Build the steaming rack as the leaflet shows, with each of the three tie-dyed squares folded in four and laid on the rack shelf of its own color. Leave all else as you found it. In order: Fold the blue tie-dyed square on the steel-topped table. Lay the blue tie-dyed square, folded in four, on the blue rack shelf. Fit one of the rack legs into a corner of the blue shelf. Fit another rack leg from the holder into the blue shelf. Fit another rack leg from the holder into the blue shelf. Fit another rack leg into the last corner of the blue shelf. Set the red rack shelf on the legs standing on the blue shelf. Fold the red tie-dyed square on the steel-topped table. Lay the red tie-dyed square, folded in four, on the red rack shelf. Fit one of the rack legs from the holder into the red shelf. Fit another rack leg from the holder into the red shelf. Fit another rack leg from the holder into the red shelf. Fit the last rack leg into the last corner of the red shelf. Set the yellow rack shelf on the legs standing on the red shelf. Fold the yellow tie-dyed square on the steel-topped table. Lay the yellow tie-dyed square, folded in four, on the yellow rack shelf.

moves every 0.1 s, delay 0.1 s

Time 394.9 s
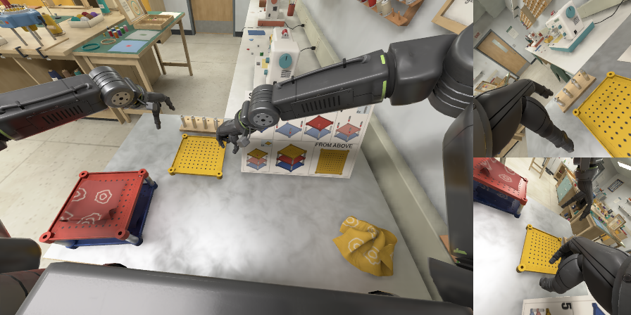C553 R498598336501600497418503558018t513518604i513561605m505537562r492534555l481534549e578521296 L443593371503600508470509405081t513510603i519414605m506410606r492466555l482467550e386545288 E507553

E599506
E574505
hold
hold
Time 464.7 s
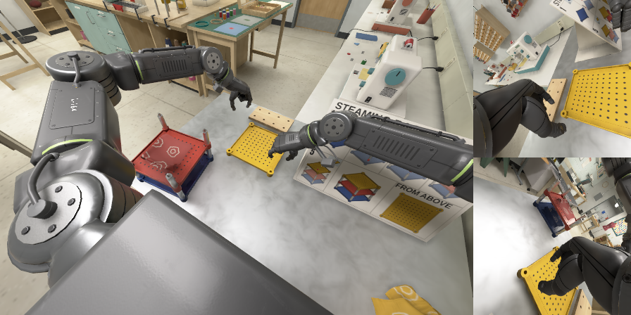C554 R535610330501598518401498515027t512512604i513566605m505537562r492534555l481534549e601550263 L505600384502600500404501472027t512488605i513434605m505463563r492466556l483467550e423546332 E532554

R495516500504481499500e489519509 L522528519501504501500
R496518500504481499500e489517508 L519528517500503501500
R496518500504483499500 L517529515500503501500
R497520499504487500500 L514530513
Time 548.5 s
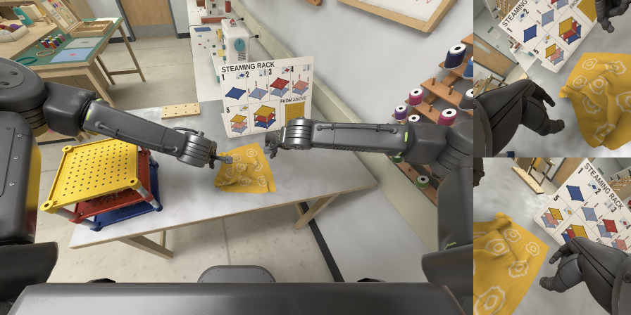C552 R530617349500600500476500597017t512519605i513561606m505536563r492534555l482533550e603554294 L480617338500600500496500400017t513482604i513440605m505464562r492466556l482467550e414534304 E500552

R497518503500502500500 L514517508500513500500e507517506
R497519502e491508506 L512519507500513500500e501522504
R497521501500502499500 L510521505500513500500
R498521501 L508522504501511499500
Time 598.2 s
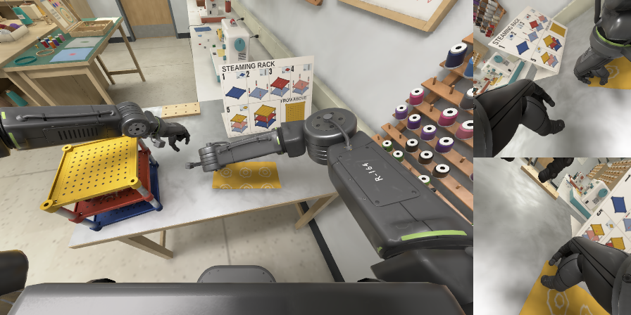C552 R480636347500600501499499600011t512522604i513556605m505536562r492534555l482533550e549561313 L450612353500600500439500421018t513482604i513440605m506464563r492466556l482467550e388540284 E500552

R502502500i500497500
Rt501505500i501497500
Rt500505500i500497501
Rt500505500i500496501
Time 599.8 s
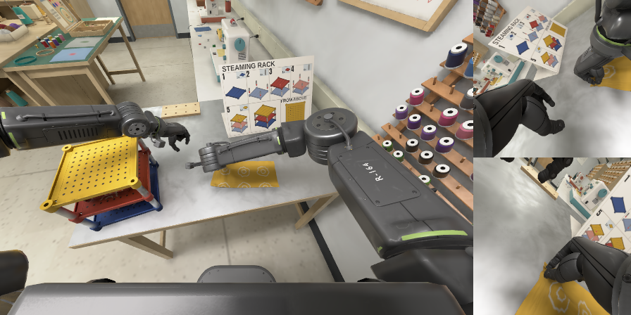C552 R480636347500600502499498600000t511533605i514543605m505536559r492534553l483533548e549561312 L450612352500600500439500421018t513482604i513440605m506464563r492466556l482467550e388540284 E500552

R501503499r500500498
Rm500500497r500500498l500500498
R501502499r500500498
Rm500500497r500500498l500501498
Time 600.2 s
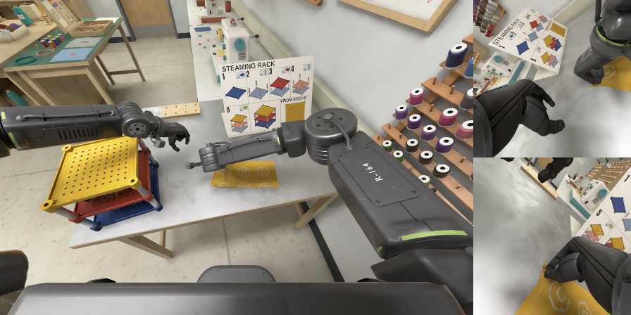C552 R480636347500600502500498600000t510533605i514542605m505536556r492534551l482533546e549561312 L450612352500600500439500421018t513482604i513440605m506464563r492466556l482467550e388540284 E500552

Rr500500498
R501503499m500501498r500501498l500501498
Rt505518494i503486494
hold
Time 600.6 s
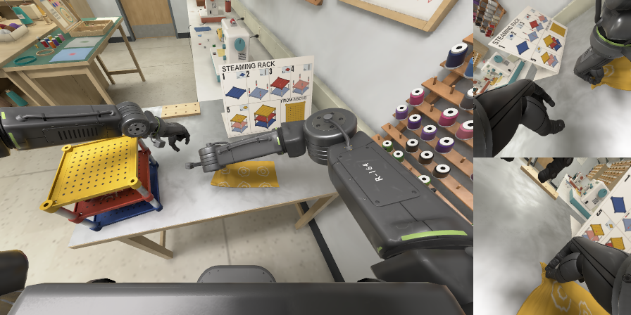C552 R480636347500600502500498600000t508535604i514540604m505537553r492534548l482534544e549561312 L450612352500600500439500421018t513482604i513440605m506464563r492466556l482467550e388540284 E500552

Rr499501499l500501499
Rt506514496i502489495
hold
Rr500501499
Rt507514495
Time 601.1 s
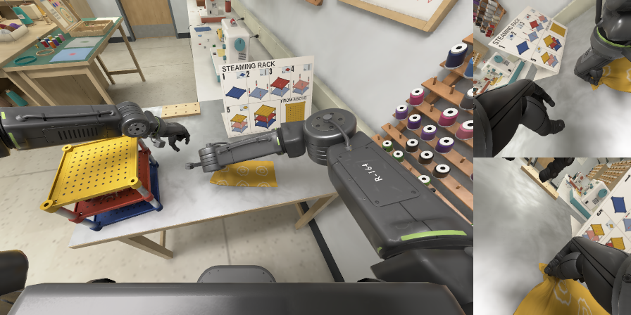C552 R480636347500600502499498600000t507540604i515537604m505538553r491535547l482535543e549562312 L450612352500600500439500421018t513482604i513440605m506464563r492466556l482467550e388540284 E500552

Rt507515495i502488494
hold
R501499499i502489494
Rt507514495i502490495
R502498499t507514496
R503495499i502491496
R503492499t508513496i502491496
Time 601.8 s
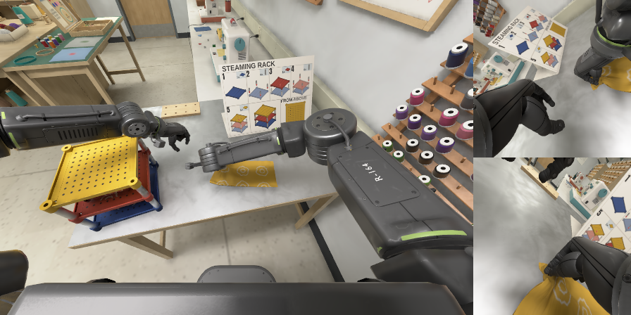C552 R480636347500600501500499600000t506540604i515536603m505539553r492536547l482535543e549561312 L450612352500600500439500421018t513482604i513440605m506464563r492466556l482467550e388540284 E500552

R504489498500499501500m500499499
R504488497500498501500
R504488497500498500500
R504489497500498500500
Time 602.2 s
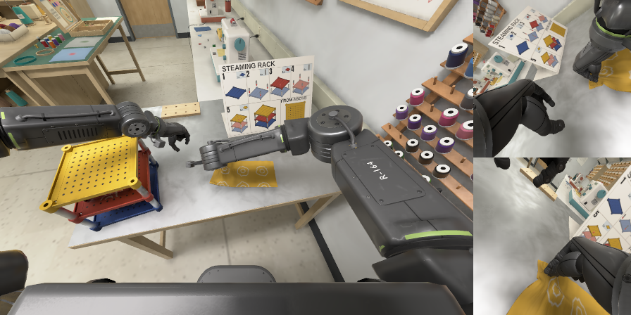C552 R481633347500600502499498600000t506539604i515536603m505539553r492536547l482535543e551560313 L450612352500600500439500421018t513482604i513440605m506464563r492466556l482467550e388540284 E500552

R504491498500498500500i502492496
R503493498
Rt506500500i499506502m500498501r500500501l500499501
Rt506498500m500498504r500499504l501498503
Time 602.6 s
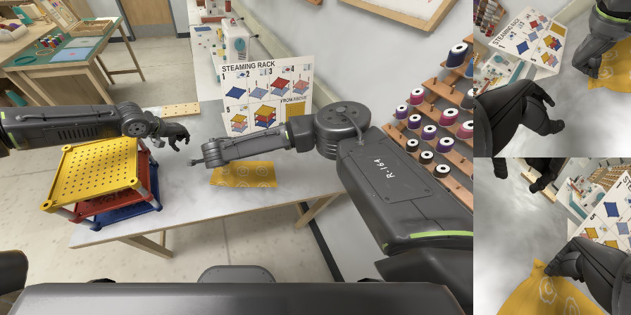C552 R482630346500600502496498600000t506539604i515536603m505539553r492536547l482535543e553558313 L450612352500600500439500421018t513482604i513440605m506464563r492466556l482467550e388540284 E500552

Rm500498506r500498506l501498505
Rt507501500i500501501m500499506r500499505
Rt506502499i501500500m500499503
hold
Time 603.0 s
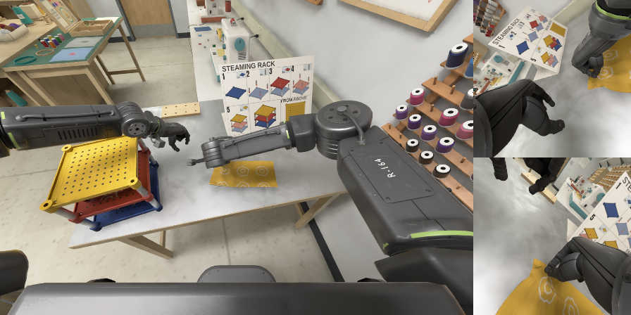C552 R482629346500600501496499600000t507539603i515538604m505537559r492534552l482533547e553557313 L450612352500600500439500421018t513482604i513440605m506464563r492466556l482467550e388540284 E500552

Rt505497501i500505502m500500501r500500501l500500501
Rr500499502
Rt504498501m500500502l500500502
hold
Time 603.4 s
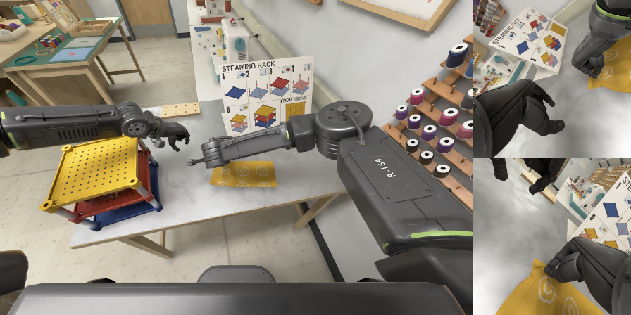C552 R482630346500600501496499600000t507538603i516538604m505537561r492534554l482533549e553557313 L450612352500600500439500421018t513482604i513440605m506464563r492466556l482467550e388540284 E500552

Rr500500501
hold
Ri501504502
hold
Rt503500500i501503501
Rt503502499i501501500m500500499r500500499l500500499
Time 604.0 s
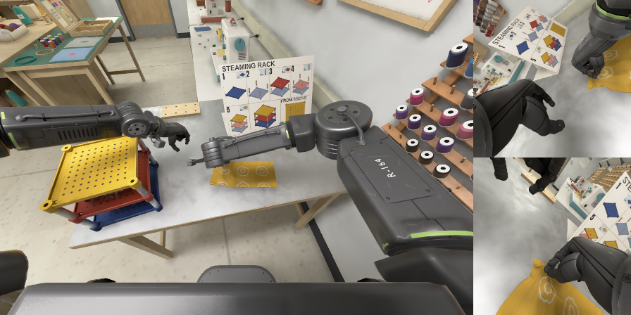C552 R482630346500600501496499600000t508539602i517538604m505536562r492534555l482533550e553557313 L450612352500600500439500421018t513482604i513440605m506464563r492466556l482467550e388540284 E500552

Rt503498500i501503501
Rt502489502i500511503m500500501r500501500l501500500
Rt502483502i499518503r500500501l500500501
Rt502484501i499517502
Rt501491500i499510500
Rt501496500i499504499
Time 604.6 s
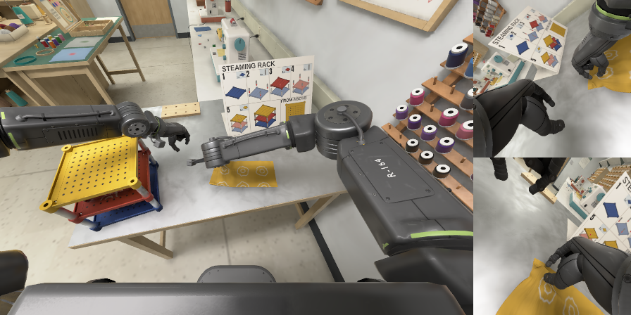C552 R482630346500600501496499600007t510525604i517553607m505536562r492534555l482533550e553557313 L450612352500600500439500421018t513482604i513440605m506464563r492466556l482467550e388540284 E500552

hold
Rt501500500i498500499
Rt501501500
Ri498499500
R499499499
R497499500t501501501i499499500
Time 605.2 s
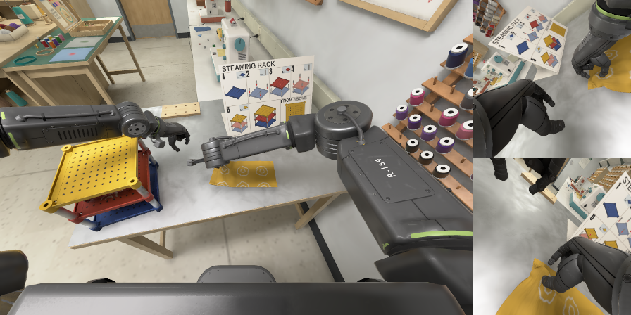C552 R482630346500600501496499600012t511522604i514557605m505536562r492534555l482533550e553557313 L450612352500600500439500421018t513482604i513440605m506464563r492466556l482467550e388540284 E500552

R494500501500501500500
R492501503499502500500
R493504502t501500500
R496506502499502500500
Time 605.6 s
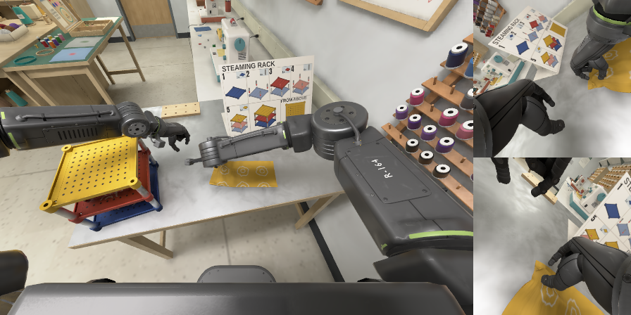C552 R480630346500600501497499600011t512523605i513556605m505536562r492534555l482533550e551558313 L450612352500600500439500421018t513482604i513440605m506464563r492466556l482467550e388540284 E500552

R499509500
R500511500e494505499
R501511499500501500500
R501509499
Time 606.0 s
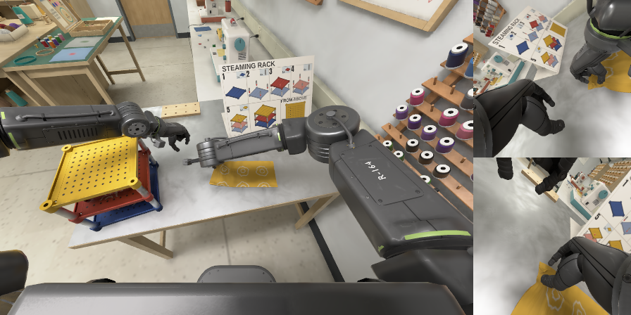C552 R479633347500600500499500600011t513523605i513556605m505536562r492534555l482533550e549560312 L450612352500600500439500421018t513482604i513440605m506464563r492466556l482467550e388540284 E500552

hold
hold
hold
hold
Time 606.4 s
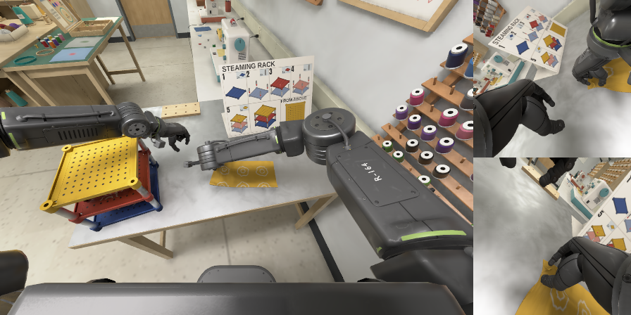C552 R479635347500600500500500600011t513523605i513556605m505536562r492534555l482533550e548561312 L450612352500600500439500421018t513482604i513440605m506464563r492466556l482467550e388540284 E500552

R500500499
R500502499
R501503499
R501504499
R501504499
R501505499i499500500
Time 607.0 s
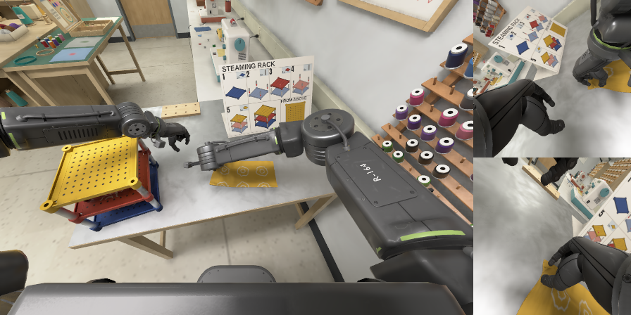C552 R478636347500600500499500600011t513523605i513556605m505536562r492534555l482533550e548562312 L450612352500600500439500421018t513482604i513440605m506464563r492466556l482467550e388540284 E500552

hold
hold
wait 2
R502504500t501494500i500506500
R502502500t501489500i500510500
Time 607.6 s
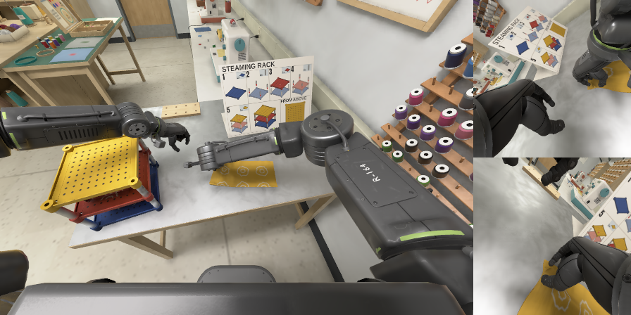C552 R478636348500600500499500600011t512523604i512556605m505536562r492534555l482533550e548562313 L450612353500600500439500421018t513482604i513440605m506464563r492466556l482467550e388540284 E500552

R502502501t501488500i500512500
R501501501t500488500i500511500
Rt500491500i500508500
R501501500
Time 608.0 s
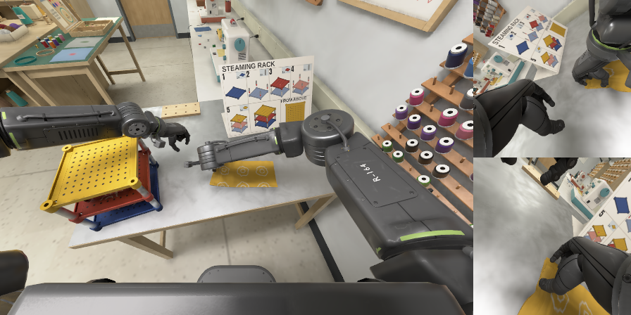C552 R478636348500600500499500600024t513515604i513566605m505536562r492534555l482533550e548562312 L450612352500600500439500421018t513482604i513440605m506464563r492466556l482467550e388540284 E500552

R501501500t500503500i500498500
Rt500511500i500491500m500500498r500500498l501500499
R501501501t500502501i500498501m500501500r500501500l501500500
Rt500501500i500499500
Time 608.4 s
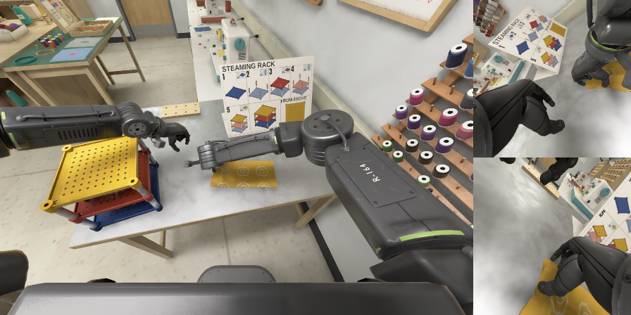C552 R478636348500600500499500600023t513515604i513564605m505536562r492534555l482533550e548562312 L450612352500600500439500421018t513482604i513440605m506464563r492466556l482467550e388540284 E500552

Rt500506499i500495499m499500500
Rt501511498i501489498m500500497r500500497l500500498
Rt501512499r500500497
R501501500t501506500i501496500
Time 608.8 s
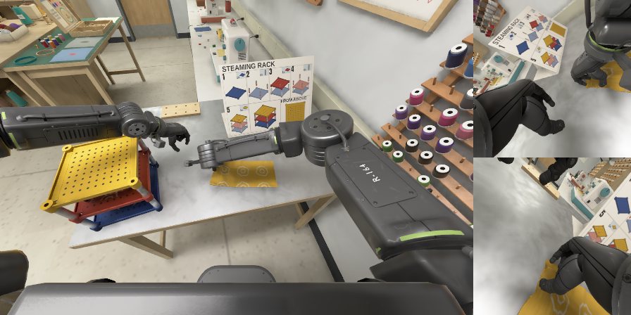C552 R478636349500600500499500600018t513518604i513560604m505537561r492534555l483533550e548562312 L450612352500600500439500421018t513482604i513440605m506464563r492466556l482467550e388540284 E500552

Rm500500497r500500498l500500498
Ri500501501r500500498
Rt500499500
Ri499501500m500500501
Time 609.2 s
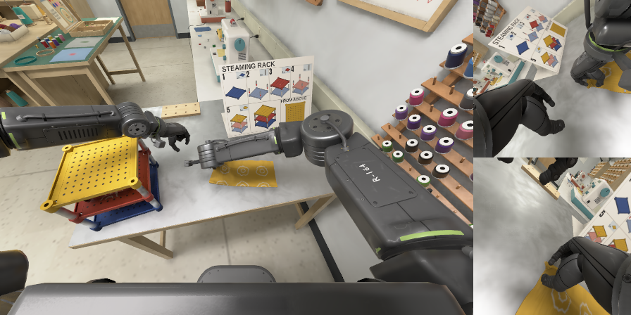C552 R478636349500600500499500600010t513524604i514556605m505537557r492534551l482533547e548562312 L450612352500600500439500421018t513482604i513440605m506464563r492466556l482467550e388540284 E500552

Ri499500500r500500501
R501497499i499501500m500500502l500500501 L502500498500502500500
R502492499t500497501i500502501m500499503r500500503 L502500497500503500500
R503483499500498500500t500495501i500503500m500499503r500500504l500499502 L503501497500505500500
R504475499500496500500i500502500m500499503l500499502 L504501496500505500500
R507474499500491501500m500500502l500500501 L506501494500507501500
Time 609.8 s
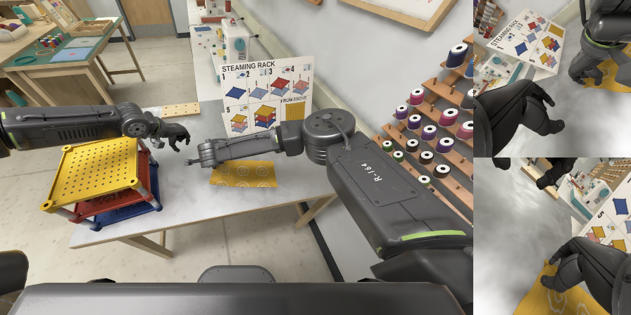C552 R479634349500600500499500600014t513521604i513559605m505536560r492534554l482533548e549561312 L451613352500600500437500423018t513482604i513440605m506464563r492466556l482467550e388540284 E500552

R509479499500487501500m500501501l500500501 L507501492501508501500
R511484499500484501500m500501501l500500501 L508502490501510500500
R513488499499482501500e525487500 L509502488500510500500
R515490500499480502500e527487499 L511503486500510500500
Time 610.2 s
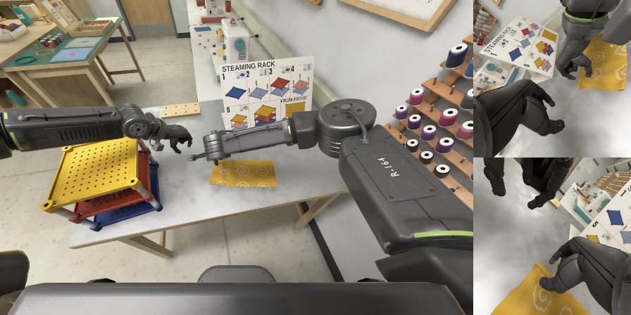C552 R481627349499600500486500599017t513518604i513560605m505536562r492534556l482532549e555556313 L453613350499600501430500429018t513482604i513440605m506464563r492466556l482467550e388541284 E500552

R517491500499479502500 L512503484500510501500e502500502
R519492500499479502500 L514503483501511500500
R520493500499480502500 L515503482501511500500
R519494499499480502500 L516504482500511500500
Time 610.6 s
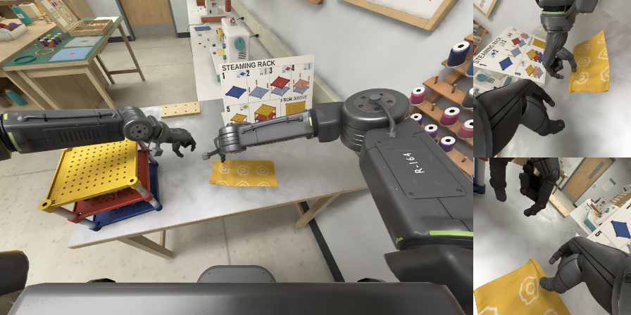C552 R486623349498600499462500593017t513518604i513560605m505536562r492534556l482532550e565551312 L456614345499600501422500438018t513482604i513440605m506464563r492466556l482467550e388541284 E500552

R519495500500480502500 L517504482500510501500
R518497499499479501500 L519504483500510501500
R518498499499479501500 L520505484500511501500
R517499499499480501500e514487495 L523505486500511500500
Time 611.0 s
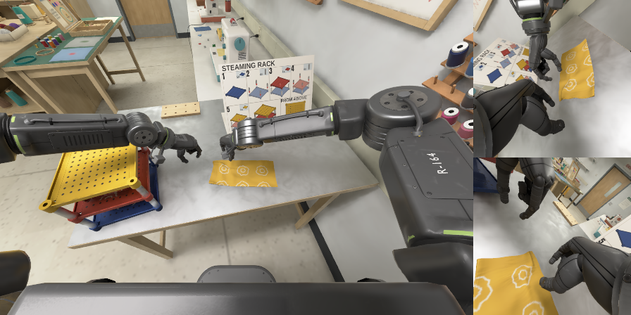C552 R492622349497600497441500581017t513518604i513560605m505536562r492534556l482532550e574548310 L461615339499600502415500448018t513482604i513440605m506464563r492466556l482467550e389542285 E500552

R517500499499480501500 L525505487501511500500
R517500499499480501500 L529504487501511500500
R517501499499480501500 L532505487501512500500
R517501498499481501500 L534505488501512500500
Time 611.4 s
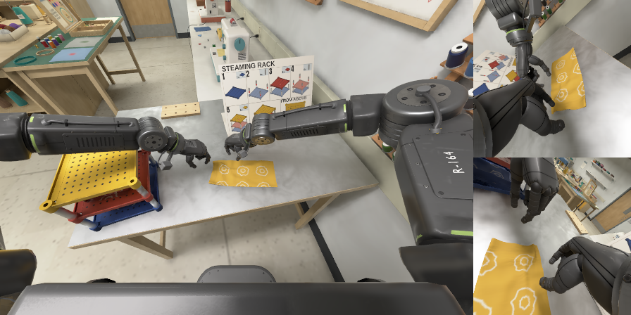C552 R498622349497600495423501564017t513518604i513560605m505536562r492534556l482532550e578545309 L469618335499600503408500460018t513482604i513440605m506464563r492466556l482467550e392543289 E500552

R517502498499481501500 L535506489501512500500e523503521
R515503498499480501500 L536506489501512500500e525502521
R513503498499479501500 L537506489501512500500
R511504497499479501500 L537507490501511500500
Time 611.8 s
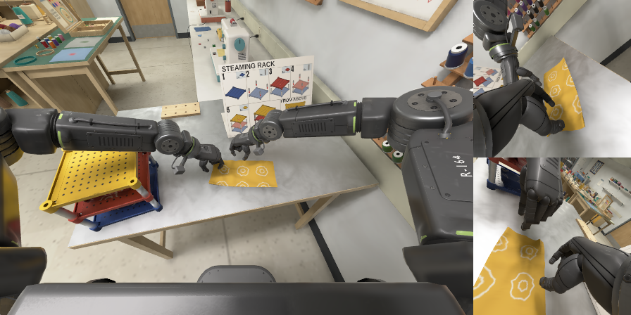C552 R503623349497600493411501546017t513518604i513560605m505536562r492534556l482532550e583548307 L481620332499600504404500473018t513482604i513440605m506464563r492466556l482467550e399543296 E500552

R509503497499480501500 L536507491501511500500
R506504498499481501500 L535509492501511500500
R503505498499483500500e494515501 L533510493501510500500
R501506498499485500500e489512504 L531511495501509500500
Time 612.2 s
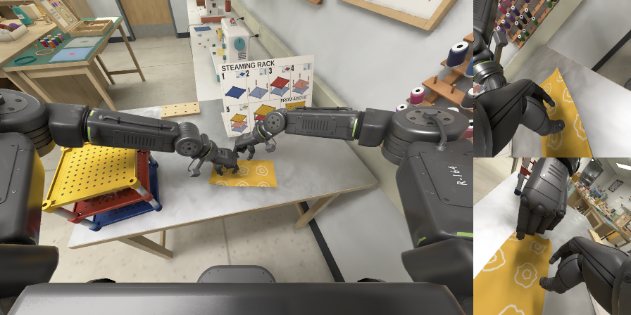C552 R506624348498600491403500523017t513518604i513560605m505536562r492534556l482532550e586556305 L493622329499600505401499487018t513482604i513440605m506464563r492466556l482467550e408545302 E500552

R500507498499487500500 L528510497501508499500
R500506498499490500500 L522509498500506499500
R500504498500493499500 L515506499500504500500
R500502498500496499500 L508503499500502500500
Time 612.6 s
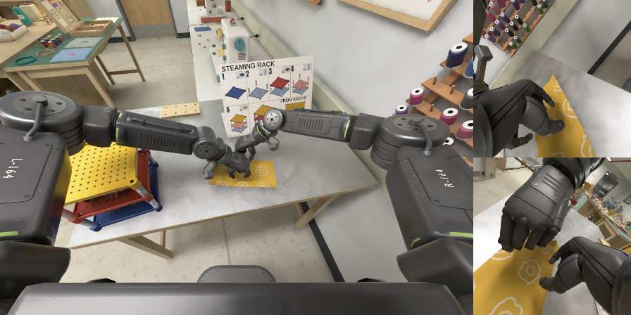C552 R507627348499599490400500507017t513518604i513560605m505536562r492534556l482532550e583560306 L503626328499600505400500497018t513482604i513440605m506464563r492466556l482467550e417549307 E500552

hold
R500500499500499500500
hold
hold
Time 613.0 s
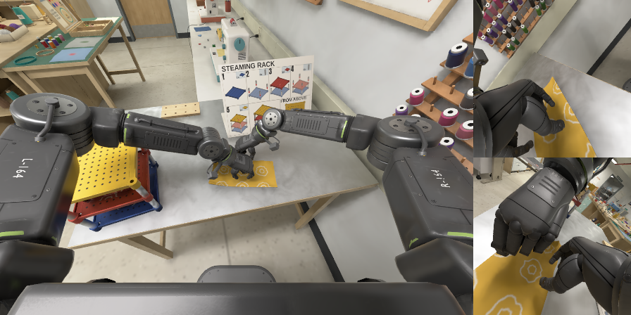C552 R507627347500599489400501503017t513518604i513560605m505536562r492534556l482532550e582561306 L505627328499600505400500498018t513482604i513440605m506464563r492466556l482467550e419550308 E500552

hold
hold
hold
R499499498
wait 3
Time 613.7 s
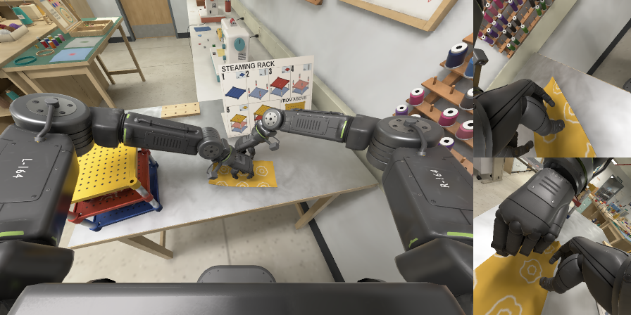C552 R507627347500599489400501503017t513518604i513560605m505536562r492534556l482532550e582561306 L505627328500600505400500498018t513482604i513440605m506464563r492466556l482467550e419550307 E500552

R500502499 L499502499
R499504499 L499505499
R499509499 L500509499
R498512499500499500500 L500513499500501500500
R498514499 L501515499e506509502
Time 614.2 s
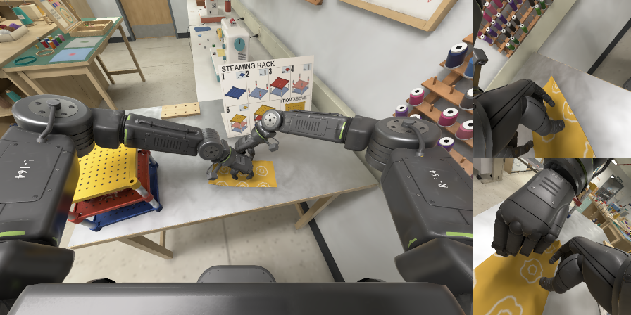C552 R506629347500599489400501503017t513518604i513560605m505536562r492534556l482532550e581562306 L505629328500600505400500498018t513482604i513440605m506464563r492466556l482467550e419551308 E500552

R498514499500499500500 L500515499
R499511499 L500512498
R499508499 L500508498
hold
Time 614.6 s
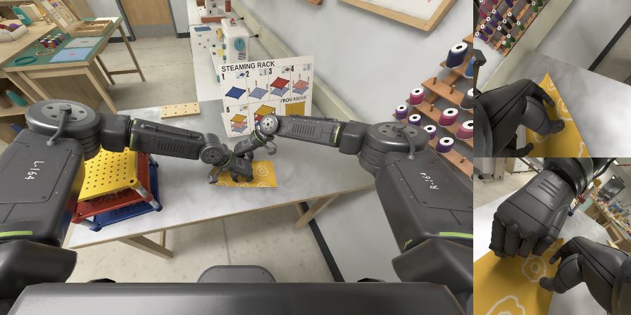C552 R506634347500599489400500502017t513518604i513560605m505536562r492534556l482532550e580565306 L505634328500600505400500499018t513482604i513440605m506464563r492466556l482467550e420554308 E500552

hold
R500500499 L500500499
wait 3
R500500498 L500501499
R500503498 L500503499
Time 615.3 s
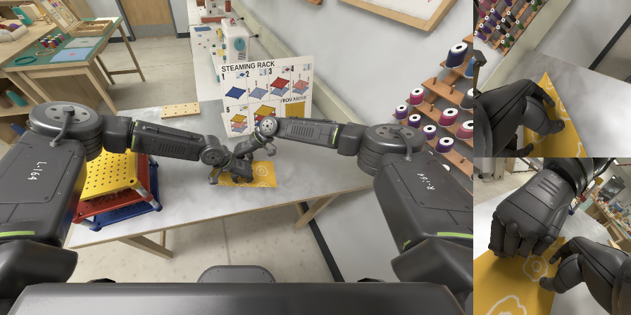C552 R506635347500599489400501502017t513518604i513560605m505536562r492534556l482532550e579566306 L505635328500600505400500499018t513482604i513440605m506464563r492466556l482467550e421555308 E500552

R500505498 L500504499
R500506498 L500505499
R500506498 L500505499
R500506498 L500506499
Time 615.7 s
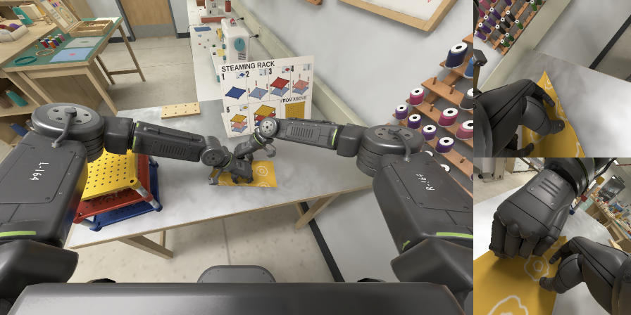C552 R506636347500599489400500502017t513518604i513560605m505536562r492534556l482532550e579567306 L505636328500600505400500499018t512482604i513440605m506464563r492466556l482467550e421556308 E500552

R500506499t500503500i500498500 Lt501496500i501502500m500500499
Rt501508499i501494499m500500498r500500498l500501499 L499505500t501491498i501506499m500500498r500500498l500500498
Rt501511498i501491498m500500497l501500498 Lt501488498i501509499m500500497
R500505499t501511498r500500497l501501498 Lr500500497l501500498
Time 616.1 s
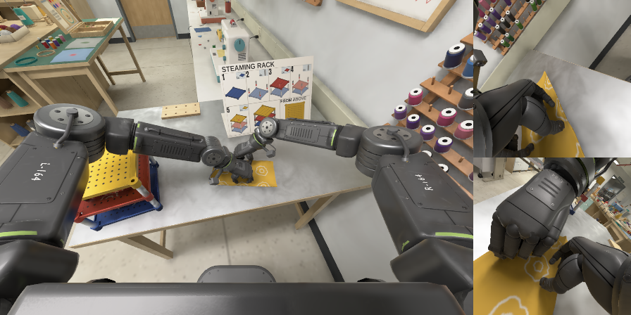C552 R506636348500599490400501502017t513518604i513558605m505536562r492534555l482533550e579567307 L505636329500600506400500499016t512481604i513441605m506464562r492466555l482467550e421556309 E500552

Rt500507499i500496500m500500497l501501498 L499504499t501494499m500500497l501499498
Rt500502500i500501501m500500497r500500498l500500498 L498504499500500500500t500498500i500502500r500500498
Rt499499501i499502501r500500498l500500498 Lt500501501i500500501m500500497r500500498l500500498
Ri499503501 Lt500502501i500498501l500500498
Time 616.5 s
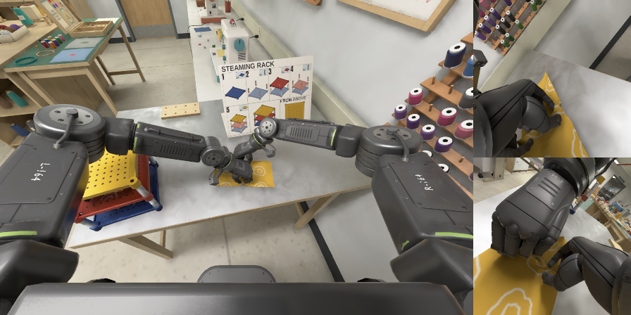C552 R505637348500599490400501502004t514527603i514551603m505536558r492534552l483534547e579567307 L505636329500600505400500499004t513472603i513448604m506464558r492466552l483466547e421556309 E500552

Rt499498501i499504501r499501499 Lr500499499l500500499
Rm500500501r499500500l500500501 Lm499500501r500499500l500500501
R500504499t500499501i500502501m500500502r500500501 Lt500501501i500500501m499500502r500499501l500500502
Rt500504500i500497500 Lt501497499i501504499l500500501
Rt500509498i501492498m500501499r500501499l500501499 Lt501492498i501509498m500499499r500499499l500499499
Rt500510497i501491497m500500497r500500498l500501498 Lt501491497i501510497m500500498r500500498
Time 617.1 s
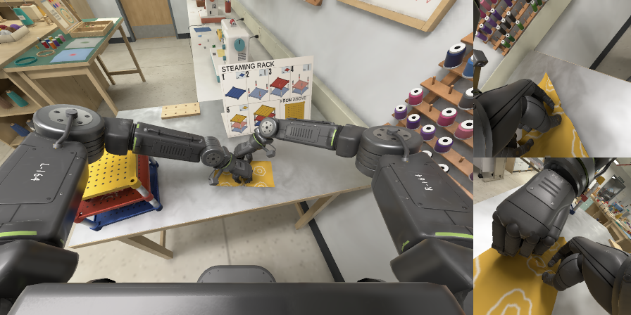C552 R505636348500599490400501502004t513527603i513551604m505536558r492534552l482533547e579567307 L505636329501600506400501499003t513472603i513448604m505464558r492465552l482467547e421556309 E500552

Rt500509498r500500498 Lt501492498i501508498m500500497l500499498
R500504499i501495499m500500498r500500498l500501498 Lr500500498
Rm500500498r500501498 L499504499t501495499i501505499m500500498r500500498l500499498
Rt500506498l500501498 Lt501494498i501506498m500499498
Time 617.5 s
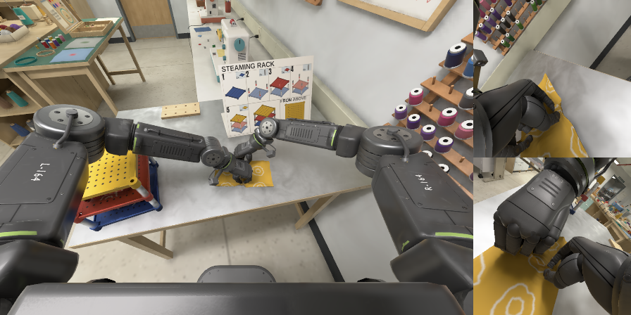C552 R506637348500599490400501502000t514533602i514547603m506537555r492534550l482534545e579567307 L505637329500600506400500499000t513467602i514453603m505464555r492465550l482465545e421556309 E500552

Rt500507498i501493498m500501498r500501498 Lr500499498
Lt501493498i501507498l500500499
L499505499m500499499
Rt500508498
hold
Li501507498
Rt500509497i501492497 L498504499t501492498
hold
L498505499i501508497
Lt501492497
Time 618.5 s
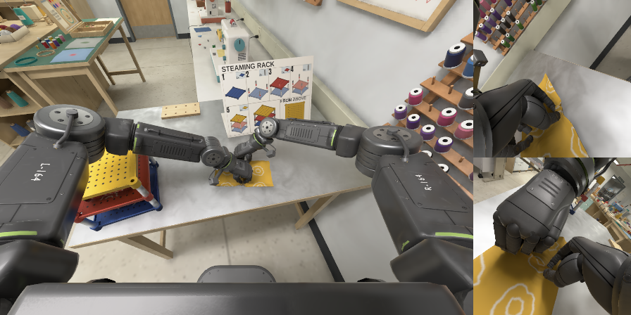C552 R506637348500599490400501502000t514533603i514546604m506538553r492536547l482535543e579567307 L505636329500600506400500499000t513466603i514454604m505462553r492464547l481465543e421556309 E500552

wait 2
R500503499t500508498i501493498 L499503499
R500501499t500507498 L499501499t501493498i501507498
R500497499500499500500 L499498499
R500493499 L499493499t501494498
R500489499 L499489499t501493498
